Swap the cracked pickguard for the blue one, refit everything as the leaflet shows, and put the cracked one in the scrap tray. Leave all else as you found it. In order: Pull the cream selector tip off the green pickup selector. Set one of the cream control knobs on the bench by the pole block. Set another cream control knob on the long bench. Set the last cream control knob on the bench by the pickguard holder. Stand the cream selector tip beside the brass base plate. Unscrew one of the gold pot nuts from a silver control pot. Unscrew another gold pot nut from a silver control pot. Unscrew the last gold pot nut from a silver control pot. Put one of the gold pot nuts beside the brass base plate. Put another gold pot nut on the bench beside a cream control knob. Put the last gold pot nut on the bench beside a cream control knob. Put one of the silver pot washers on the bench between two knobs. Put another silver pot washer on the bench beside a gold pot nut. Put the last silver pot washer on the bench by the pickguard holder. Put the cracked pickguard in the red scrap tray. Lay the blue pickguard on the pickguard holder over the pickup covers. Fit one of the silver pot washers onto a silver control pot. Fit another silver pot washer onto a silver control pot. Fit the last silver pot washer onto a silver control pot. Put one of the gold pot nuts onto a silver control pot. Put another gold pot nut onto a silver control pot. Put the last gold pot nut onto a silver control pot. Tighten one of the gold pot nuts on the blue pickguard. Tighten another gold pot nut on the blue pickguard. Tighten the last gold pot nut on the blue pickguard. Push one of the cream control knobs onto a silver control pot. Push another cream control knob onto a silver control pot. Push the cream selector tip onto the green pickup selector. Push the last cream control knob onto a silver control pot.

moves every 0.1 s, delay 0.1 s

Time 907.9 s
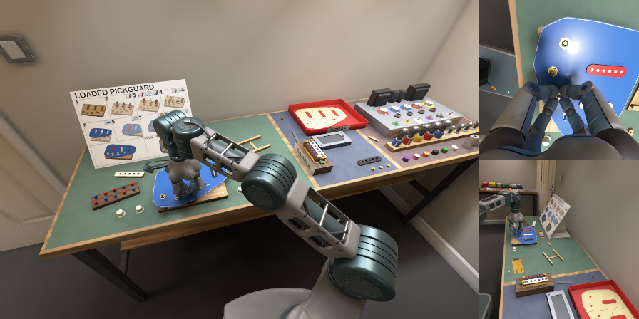C544 R462639365500600500561500580009t500486657i514500657m500514657r485500657e522579326 E497544

hold
R500503500500501500500e501496500
Re500494500
Rm501494497r507501497
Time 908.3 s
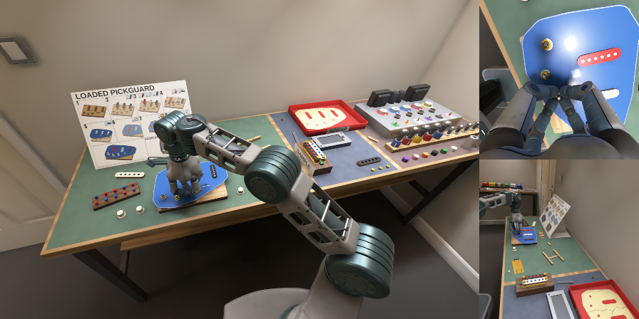C544 R462640364500600500569500572009t500486657i514500657m500514657r485500657e523576326 E497544

hold
hold
R500501501500477500500t500502499i497500499m500497499r504500499
R500500501500453500500t500499500i501500500m500499500r500500499
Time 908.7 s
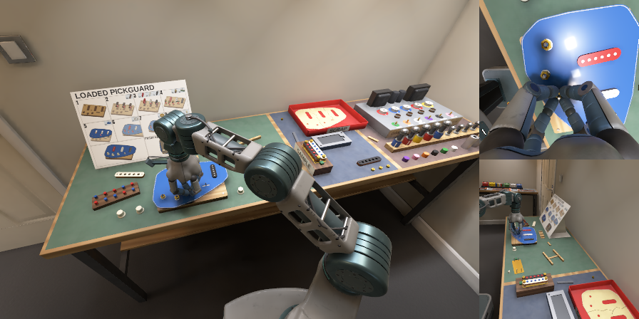C544 R462639364500600500566500575009t500486657i514500656m500514657r485500657e523575326 E497544

R500500501500444500500t500498500i502500500m500502500r498500500e500499500
R500500501500443500500t500496500i504500500m500504500r496500500
R500500500500443500500r497500500e500500500
R500500500500443500500i502500500
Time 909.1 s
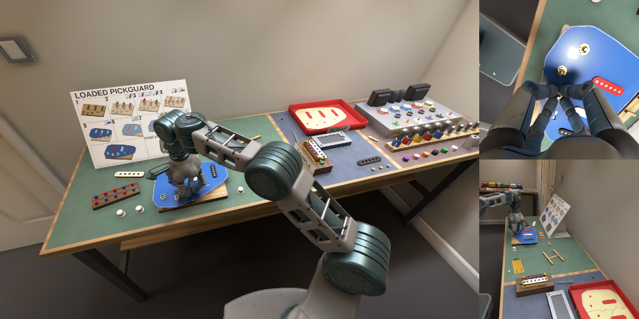C544 R462639364500600500489500599015t500483657i517500657m500516657r482500657e523574326 E497544

R501500500500443500500
R500500500500444500500t500499500i501500500m500501500e500501500
R500500500500444500500m500501500
R500500500500443500500t500499500i502500500m500501500
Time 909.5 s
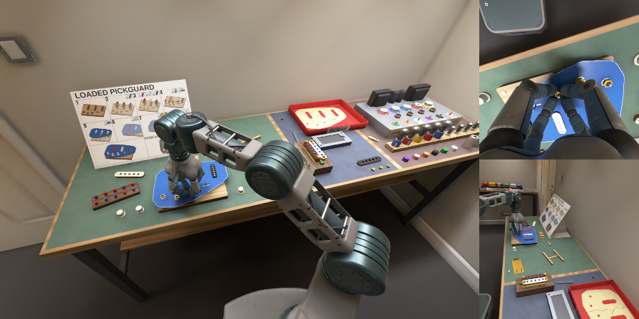C544 R462639365500600500418500557018t500481657i518500657m500518657r481500657e523575326 E497544

R500500500500443500500t500499500m500501500r499500500
R500500500500444499500
R500500500500444500500
R499500500500443500500i500500501
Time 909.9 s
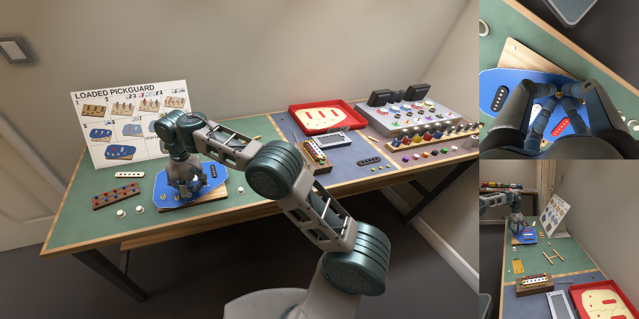C544 R462639364500600500403500476020t500480657i520500657m500519657r480500657e523574326 E497544

R500500500500443500500
R500500499500443500500
R500500500500443500500e501502498
R500500500500444500500
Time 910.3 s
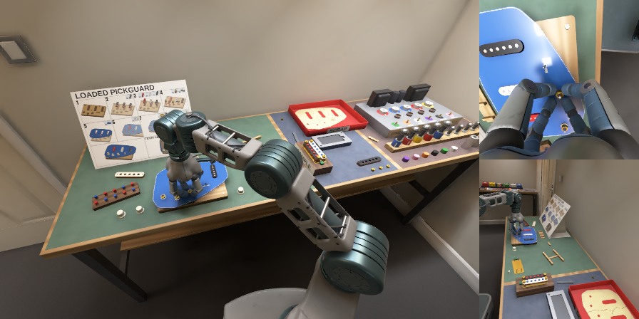C544 R462639364500600500455500411020t500480657i520500658m500519657r480500657e523574326 E497544

R500500500500444500500
R500500500500443500500
R500502500500443501500
R500504500500447501500
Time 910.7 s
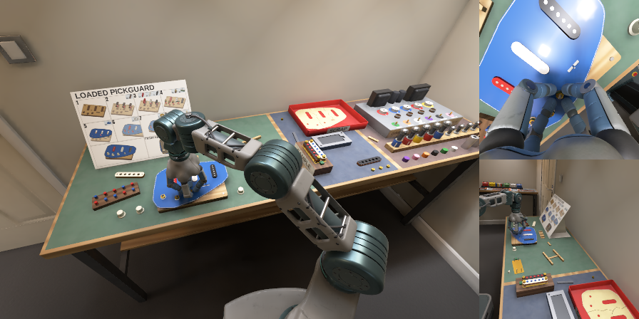C544 R462639364500600500538499407020t500480657i519500658m500519657r480500657e523573326 E497544

R501503500500467500500i501500500
R500503500
R500503500500498500500t500499501i503500501
R500503500m500501501
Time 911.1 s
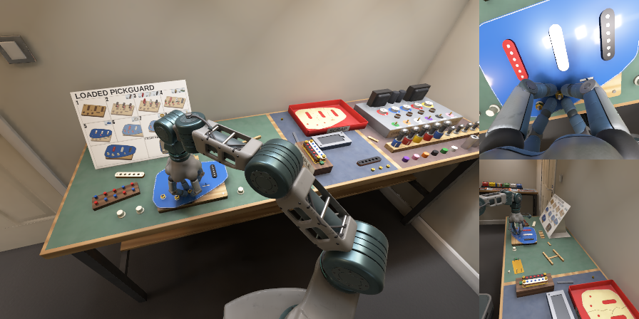C544 R462640365500600500571500430019t500481657i519500657m500519657r480500657e523573326 E497544

Rr499500501
Rt500504501i497500501m500496501r504500501
hold
Rt500505500i495500500m500495500r505500500
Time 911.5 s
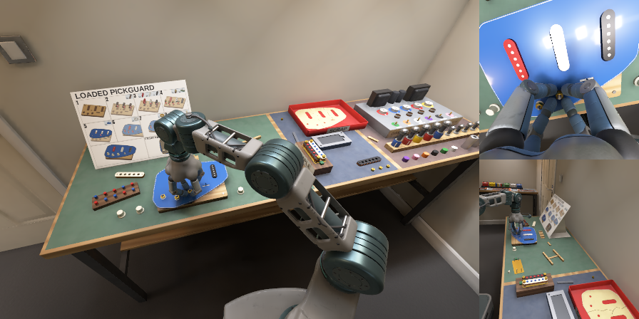C544 R462639365500600500571500430017t500482658i518500658m500518658r482500658e523573326 E497544

Rt500506500i494500500m500494500r506500500
Rt500506500i494500500m500500499r501500500
Rt500502499i497500499m500497499r503500499
Rt500504497i493500496m500492496r508500496
Rt500505496i491500494m500488494r512500494
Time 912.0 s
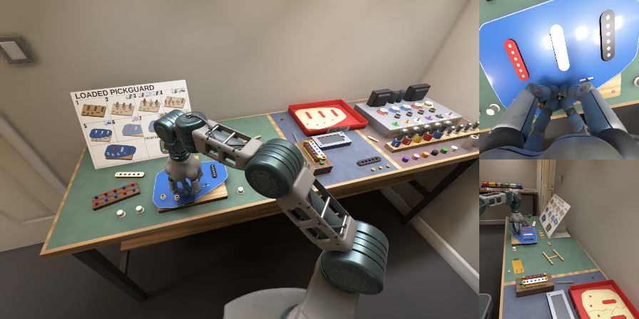C544 R462639365500600500571500430010t500487658i515500658m500516658r484500658e523573326 E497544

R500504500500505500500r511500494
R500504500500526500500m500490495r510500495e499503500
R500504500500548500500t500503498i493500496m500492496r507500496e500505499
R500504500500558500500e500504499
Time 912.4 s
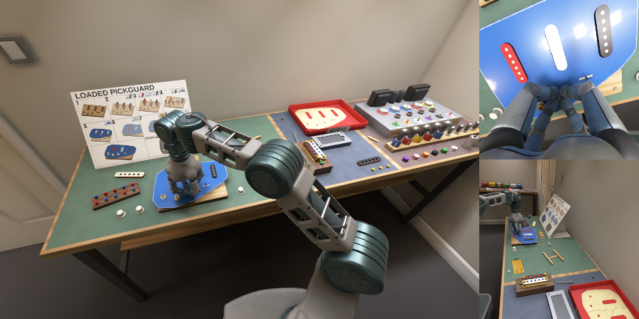C544 R462639365500600500552500414008t500488657i514500657m500515657r486500657e523574326 E497544

R500504500500560499500e498502499
R500503500499560499500
R500503500500560500500
R500503500500561500500
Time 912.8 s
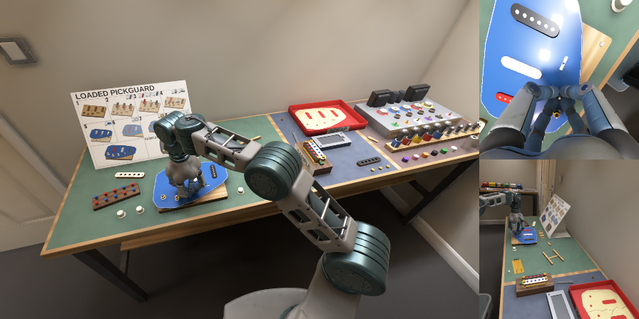C544 R462640364500600500467500406009t500487657i515500657m500515657r486500657e523575326 E497544

R499503500500561500500e500503500
R499503501500560500500
R499503500500560500500
R499503501500561500500
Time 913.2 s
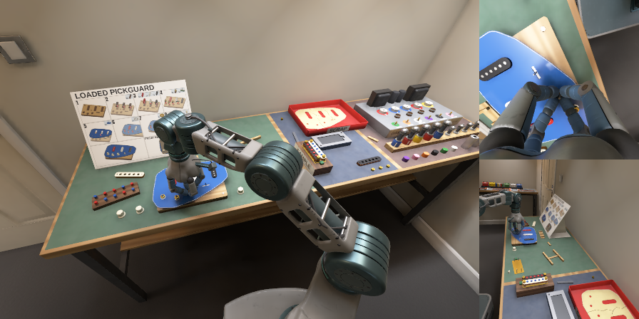C544 R462639364500600500406500466009t500487657i515500657m500514657r486500657e523574326 E497544

R499503501500561500500e499505500
R499503501500560500500
R499503501500560500500
R499503501500561500500
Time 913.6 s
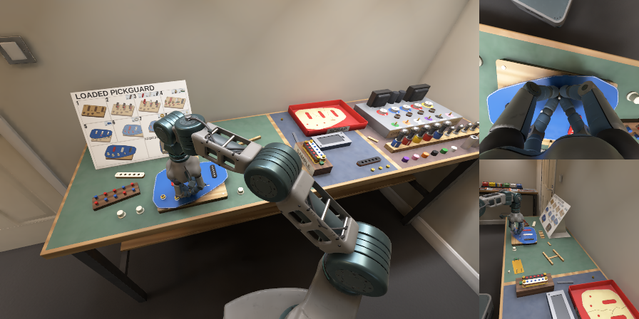C544 R462640364500600500414500551008t500487657i515500657m500514657r486500657e522576326 E497544

R499503501500561500500
R500503501500561501500
R500503501500560501500e502503501
R500503501500560500500
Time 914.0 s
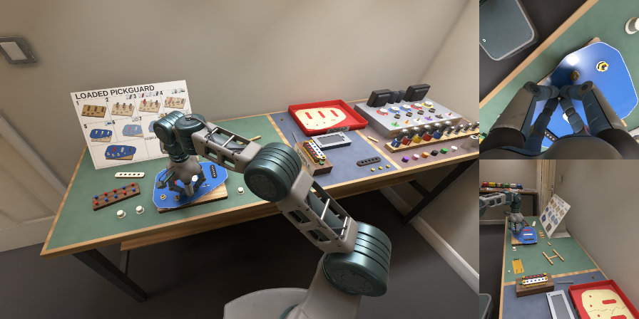C544 R462640364500600500486500599008t500487657i514500657m500514657r486500657e523576326 E497544

R500503501500561500500e499504501
R500503501500561500500
R500503501500560500500
R500503501500560500500e500503500
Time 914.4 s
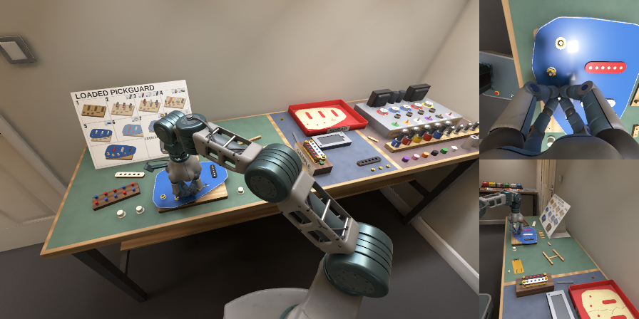C544 R462639364500600500568500573008t500487657i514500657m500514657r486500657e523576326 E497544

R500503501500561500500
R500503501500561500500
R500503501500557500500e500502500
R500503501500536500500
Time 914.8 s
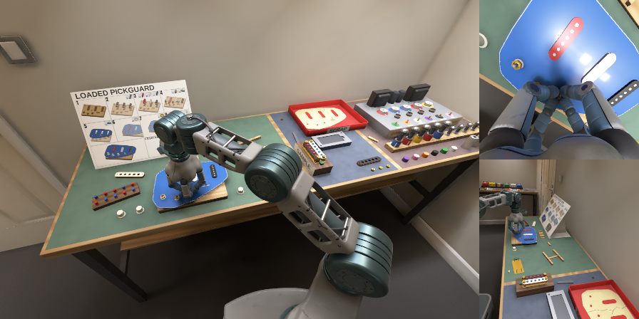C544 R462640364500600500600500494008t500487657i514500657m500514657r485500657e523576326 E497544

hold
R500503501500503500500
hold
hold
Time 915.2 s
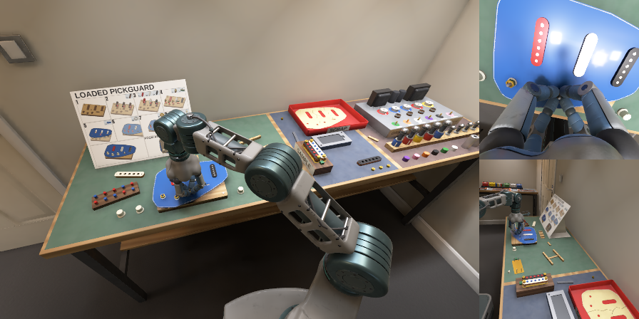C544 R462639365500600500596500473008t500487657i514500657m500514657r485500657e523576326 E497544

R500501500500476499500i495500498m500495498r506500498
R500500500500451499500t500501499i498500499m500498499r502500499
R500500501500442500500t500499500i501500500m500501500r499500500e501500499
R500500501500441500500t500496500i504500500m500503500r497500500
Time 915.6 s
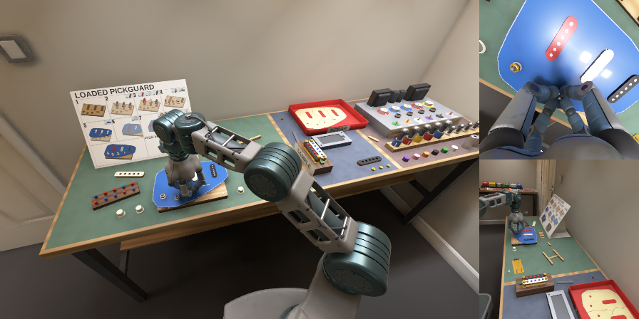C544 R462639364500600500595500530009t500487656i514500657m500515657r484500657e523576326 E497544

R500501500500441500500t500495500i505500500m500504499r496500499
R500501500500440500500i503500500m500503500e500500500
R501500500500440500500r498500500
R500500500500441500500
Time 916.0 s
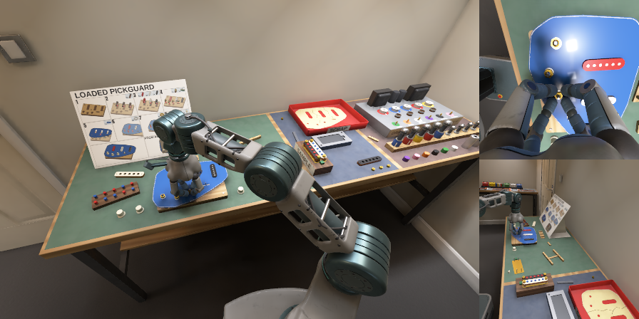C544 R462638364500600500536500593017t500482656i518500656m500518657r481500656e523574326 E497544

R500500500500441500500
R500500500500441500500t500499500i501500500m500501500
R500500500500440500500
R500500500500440500500
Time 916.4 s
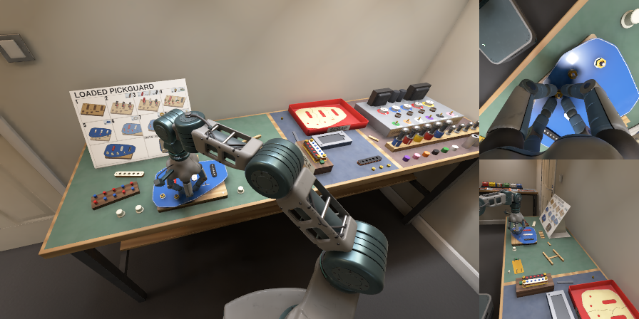C544 R462638364500600500450500587019t500481657i518500657m500519657r481500657e523572326 E497544

R500500500500441499500t500499501i501500501
R500500500500441499500r499500501
R500500500500441500500
R500500501500441500500
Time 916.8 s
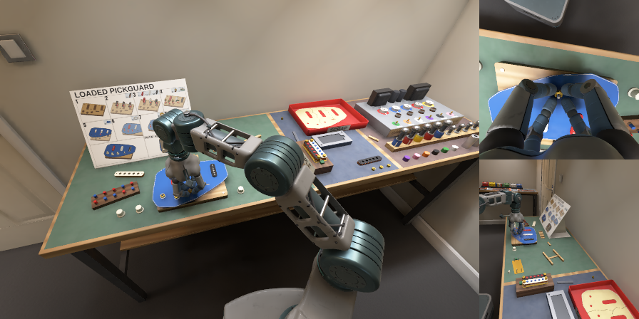C544 R462638365500600500401500516020t500480657i519500657m500519657r481500657e523570326 E497544

R500500500500441500500
R499500499500440500500
R500500500500440500500
R500501500500441500500
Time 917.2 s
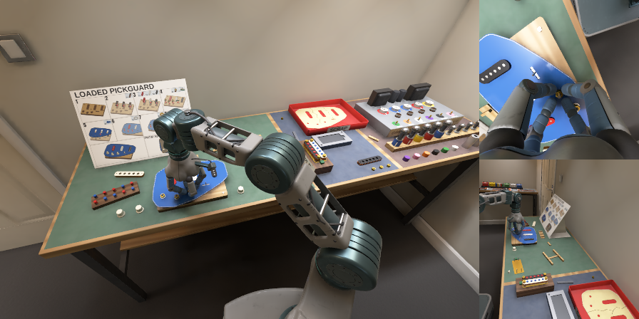C544 R462638365500600500426500432020t500480657i520500657m500519657r480500658e523569326 E497544

R500501500500441500500
R500500500500441500500r499500500
R500500500500441500500
R500501500500440500500
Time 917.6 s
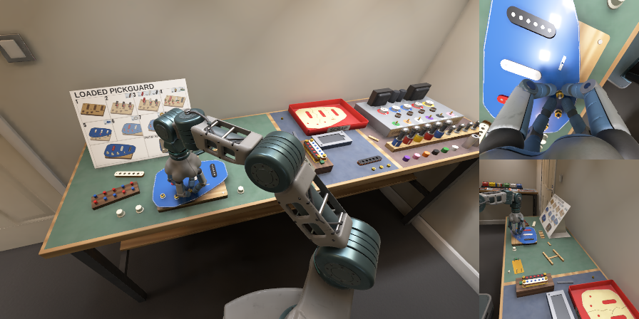C544 R462638365500600500506500400020t500480657i520500657m500519657r480500658e523568326 E497544

R500502500500440500500
R500504500500445500500
R500504500500466500500t500499500
R500504499500487500500i501500500
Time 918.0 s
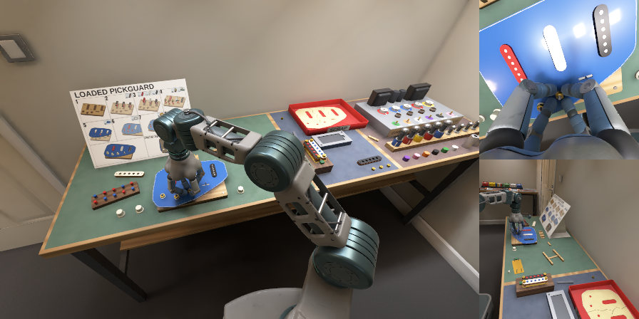C544 R462639365500600500572500430019t500481657i519500657m500519657r481500657e523568326 E497544

hold
Ri502500501m500501501
Rt500503501i497500501m500497501r504500501
hold
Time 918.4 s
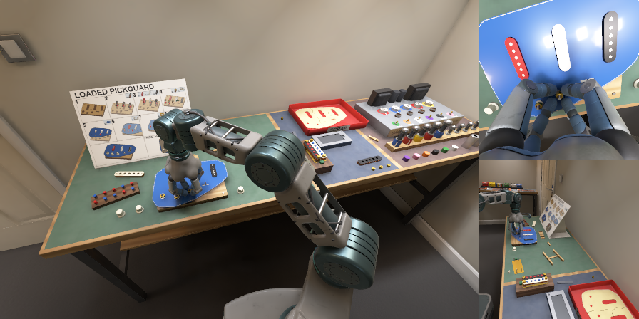C544 R462638365500600500573500432019t500481657i519500657m500519657r481500657e523568326 E497544

Rt500504500i496500500m500496500r504500500
Rt500506500i495500500m500495500r505500500
Ri499500500m500499500r506500500
Rt500505500r501500500
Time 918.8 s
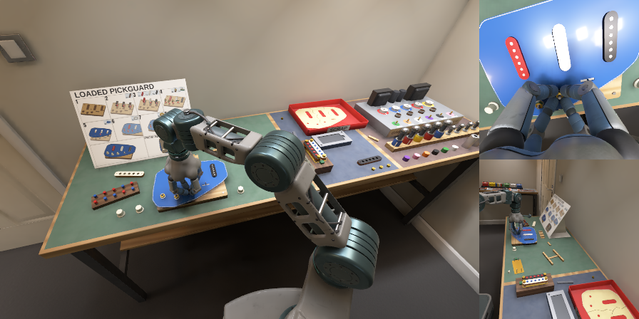C544 R462638365500600500574500432010t500486658i515500658m500516658r485500658e523568326 E497544

Rt500502499i496500498m500496498r503500498
Rt500504497i490500495m500490495r507500495
R501505500500505499500i490500495r509500495
R501504500500524499500i491500496r508500496
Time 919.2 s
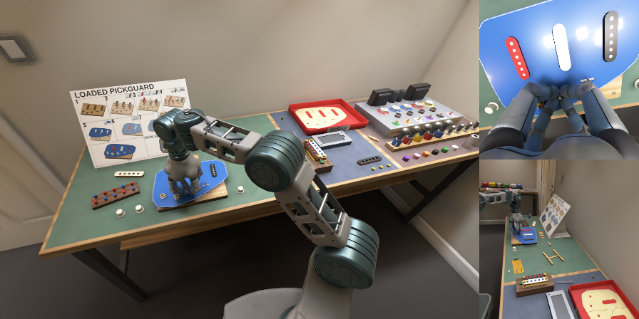C544 R462638365500600500572500430008t500488657i514500657m500515657r486500657e523568326 E497544

R500504500500544500500i492500497m500492497
R500504500500554500500
R500504500500557500500
R500504500500557500500e500503500
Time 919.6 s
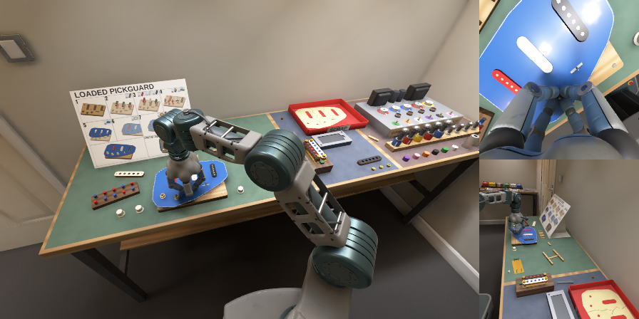C544 R462638365500600500508500400008t500488657i514500657m500515657r486500657e523567326 E497544

R500504500500556500500e500505500
R500504500499556500500
R500504500499557500500
R499504500500557500500
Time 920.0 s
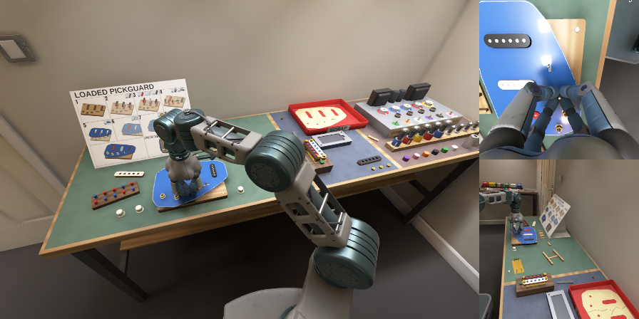C544 R462638365500600500432500427008t500488657i514500657m500515657r486500657e523568326 E497544

R499504500500556500500
R499504500500556500500e498503501
R499504500500557500500e499504500
R499504501500557500500
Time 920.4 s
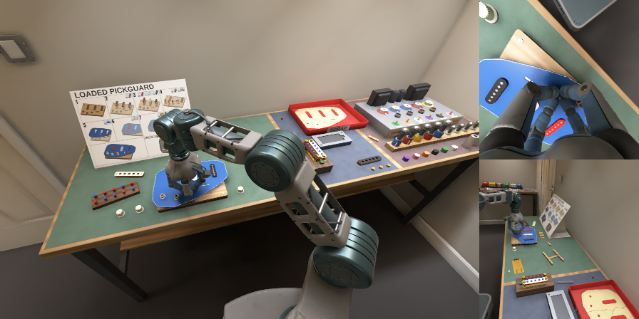C544 R462638364500600500400500501008t500488657i514500657m500514657r486500657e523568326 E497544

R499504501500556500500
R499504501500556500500
R499504501500557500500
R499504501500557500500e499502501
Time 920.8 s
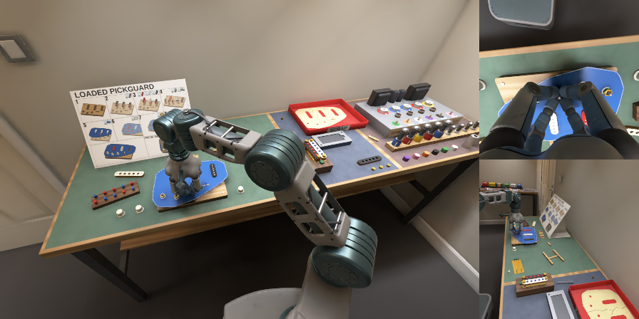C544 R462638364500600500433500574007t500487657i514500657m500514657r486500657e522567326 E497544

R499504501500557500500e499503501
R500504501500557500500e500503501
R500504501500556500500e501501500
R500504501500556500500e500502501
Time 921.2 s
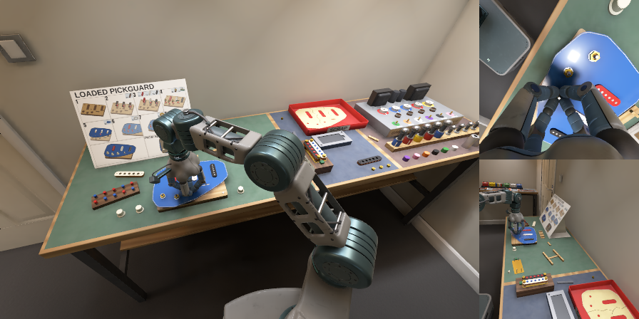C544 R462638364500600500510500600007t500487657i514500657m500514657r486500657e522567326 E497544

R500504501500557500500
R500504501500557500500
R500504501500557500500
R500504501500557500500e499502501
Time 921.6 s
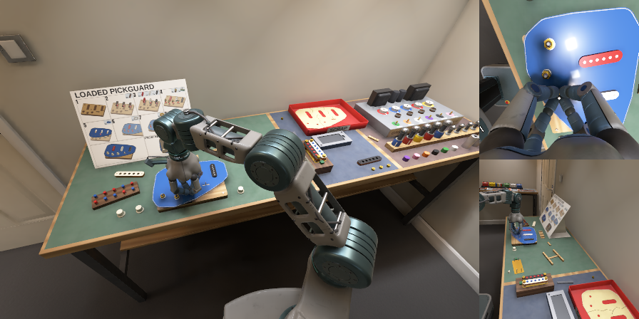C544 R462639364500600500580500560007t500488657i513500657m500514657r486500657e523567326 E497544

R500504501500556500500e500502500
R500504501500556500500e499503501
R500504501500553499500
R500504501500534500500
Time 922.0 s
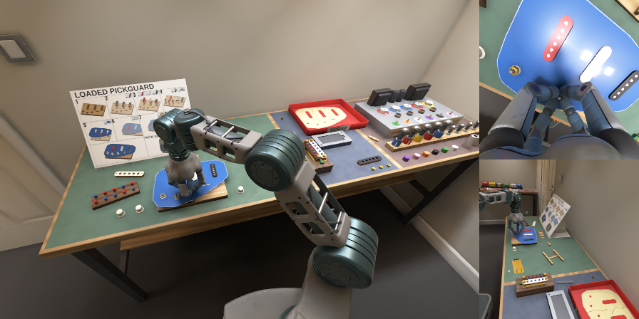C544 R462639365500600500599500484007t500488657i513500657m500514657r486500657e522568326 E497544

R500504501500513500500
hold
hold
R500502500500476500500t500502499i496500498m500497498r503500498
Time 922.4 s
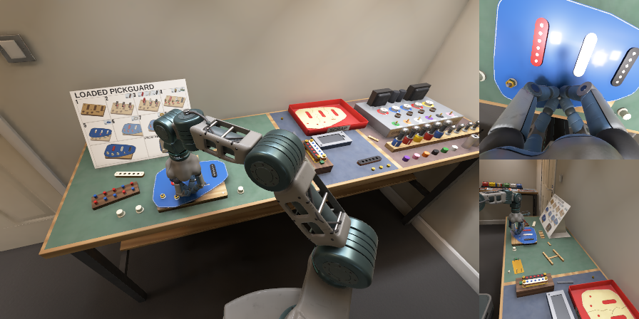C544 R462639365500600500596500473007t500488657i513500657m500514657r486500657e523567326 E497544

R500501500500451500500t500499500i501500500m500499500r501500500
R500501501500442500500t500498500i502500500m500502500r498500500
R500501501500441500500t500495500i504500500m500505500r495500500e501502500
R500501501500441500500t500495500i505500500m500505500r495500500
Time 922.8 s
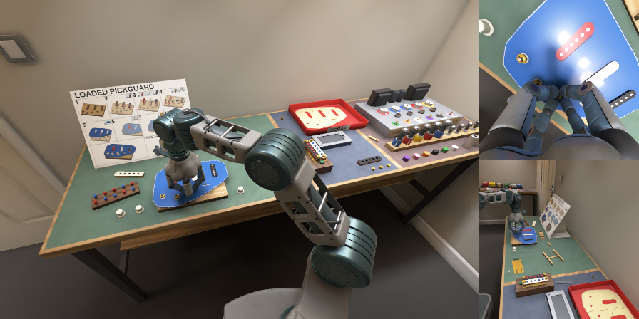C544 R462638364500600500586500550011t500486657i515500657m500516657r484500657e523567326 E497544

R500501500500441500500r496500500
R500501500500441500500r498500500
R500500500500441500500e500501500
R500500500500441500500m500502500
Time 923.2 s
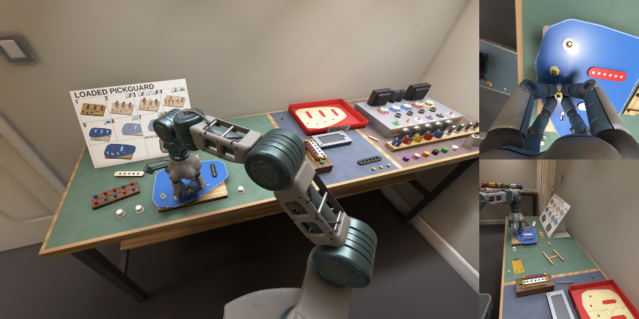C544 R462638364500600500516500599018t500482657i519500657m500519657r481500657e523567326 E497544

R500501500500440500500m500501500
R500501500500440500500
R501500500500441500500e500503501
R500500500500441499500
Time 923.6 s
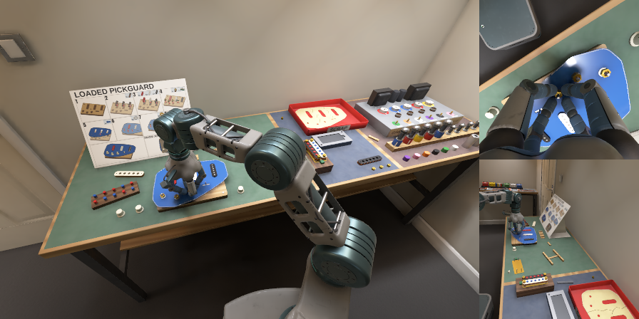C544 R462638364500600500433500574018t500482657i519500657m500519657r481500657e523567326 E497544

R500500500500441500500
R499501500500441500500t500499500
R500500500500441500500
R500500500500441500500e500502500
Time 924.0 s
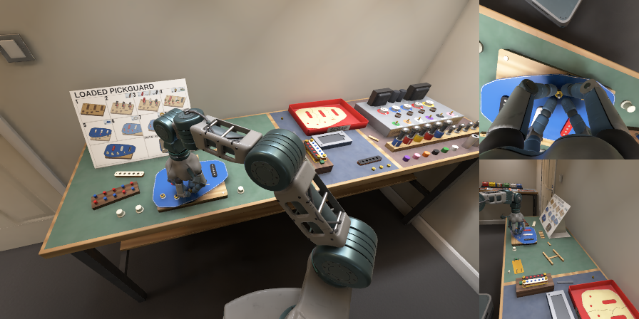C544 R462638364500600500400500494019t500481657i519500657m500519657r481500657e523567326 E497544

R500500500500441500500
R501500500500441500500
R500501500500440500500
R500500500500440500500
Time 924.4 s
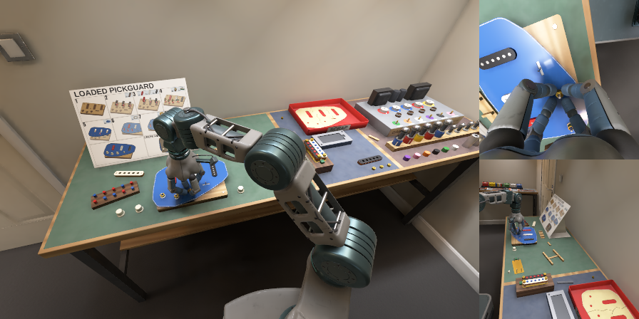C544 R462638365500600499442500419019t500481657i519500657m500519657r481500657e523567326 E497544

R500500500501441500500e499503499
R500501500501441500500
R500501499500441500500
R500502500500441500500
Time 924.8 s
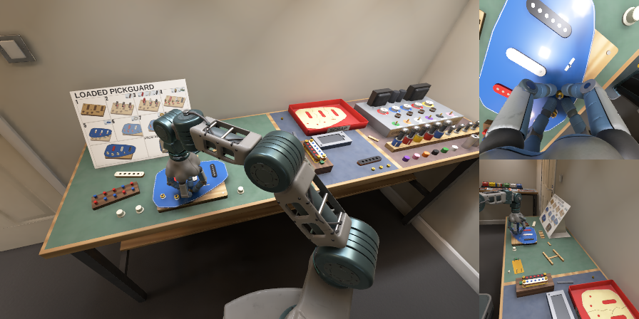C544 R462639365500600500527500404019t500481657i519500657m500519657r481500657e522568326 E497544

R500504500500445500500t500499501i501500501e500504500
R500504500500465500500m500501501r499500501e500505500
Ri502500501e500503500
Ri503500501
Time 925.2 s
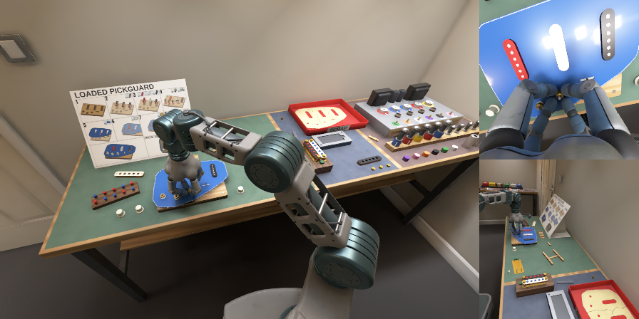C544 R462639365500600500572500430019t500481657i518500657m500519657r481500657e522568326 E497544

Rr498500501
Rt500504501i497500501m500496501r503500501
Rr504500501
Rt500505500i496500500m500495500
Rt500506500i494500500m500494500r506500500
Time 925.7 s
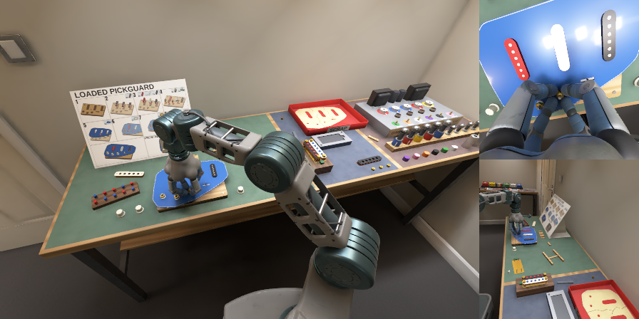C544 R462638365500600500572500431014t500484658i517500658m500517658r484500658e523568326 E497544

Rt500506500i500500499m500499500r506500500
Rt500502499i499500499m500499499r501500499
Rt500503498i494500497m500494497r505500497
Rt500504497i490500496m500490495r508500495
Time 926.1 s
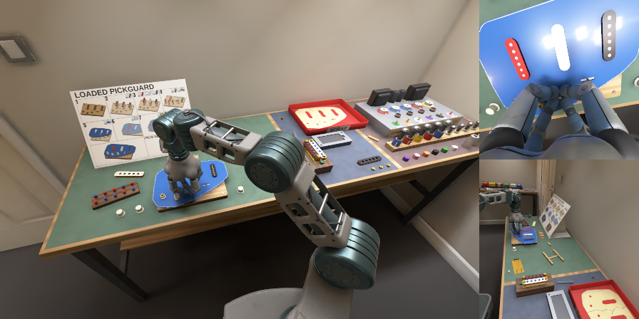C544 R462638365500600500572500431009t500488658i516500657m500516658r486500658e523568326 E497544

R501505500500504500500i491500496r508500496
R501505500500524500500i493500497
R500505500500546500500
R500505500499556499500
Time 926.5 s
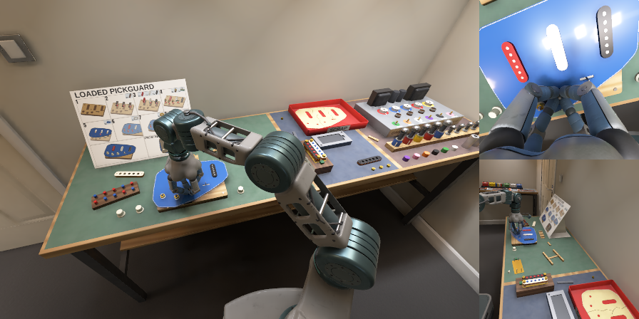C544 R462638365500600500554501416007t500488657i514500657m500514657r487500657e523568326 E497544

R500505500499558500500
R500505500500558500500
R500504500500558499500e500503499
R500505500499558499500e499503501
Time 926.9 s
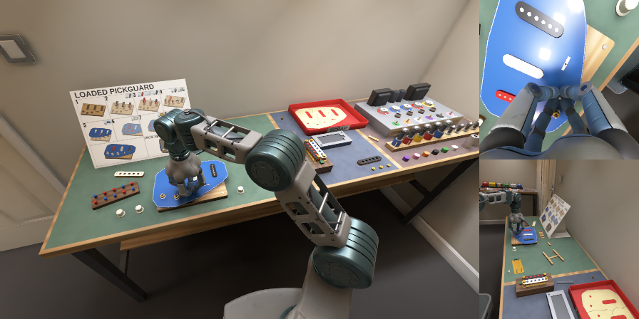C544 R462639365500600500473500404007t500488657i514500657m500514657r487500657e522568326 E497544

R499505500500558500500e500503500
R499504499500558500500
R499504499500558500500
R499505500500558500500
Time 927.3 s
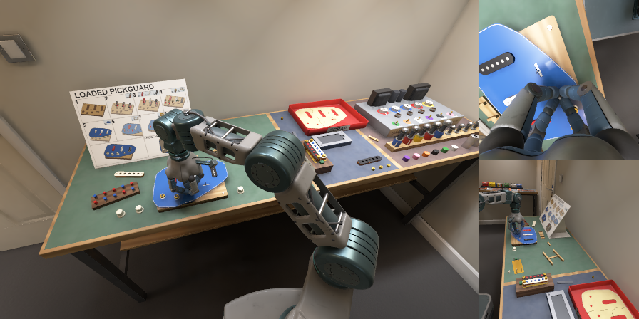C544 R462639365500600500409500458006t500488657i514500657m500513657r487500657e523568326 E497544

R499505500500558500500t500504498m500495498
R499505500499558500500
R499505501499558500500e499504503
R499505501500558500500e500504500
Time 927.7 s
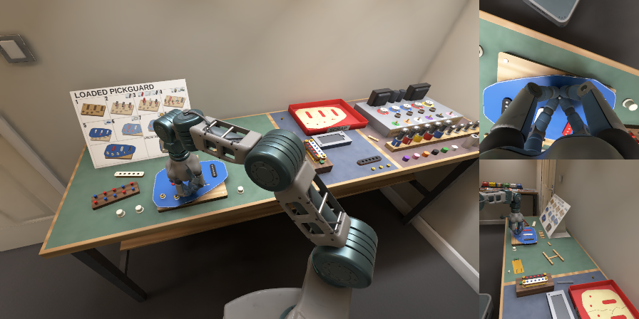C544 R462638365500600500409500540005t500488657i513500657m500512656r488500657e522567326 E497544

R499505501500558500500e499503501
R499505500500558500500e499502500
R499506500500558500500
R499506500500558500500t500505498i493500497m500495498r506500498
